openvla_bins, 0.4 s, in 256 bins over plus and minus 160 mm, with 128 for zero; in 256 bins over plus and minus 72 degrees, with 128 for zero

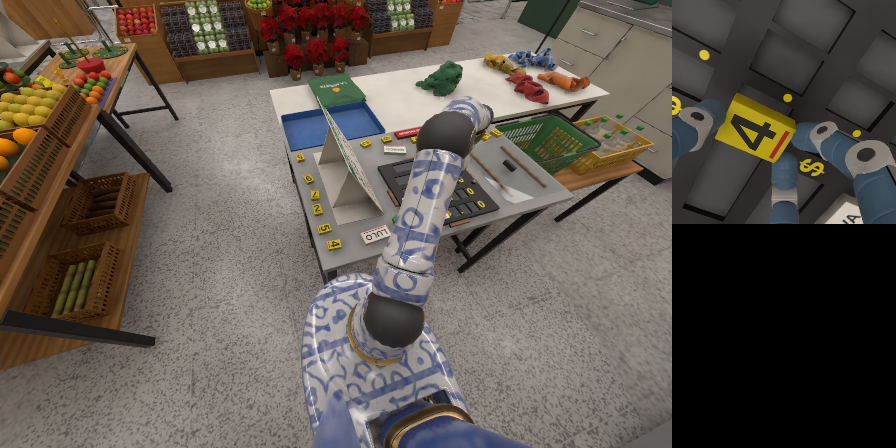R 397 -155 835, 0 55 83, 28 80 -53, 36, tips 0 -49 147, 12 7 149, -12 7 148. Base. Camera 670, 0 -55 -84

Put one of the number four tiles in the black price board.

128 137 143 128 130 127 37 128 128 128 128 128 128 128 128 128 128 128 128
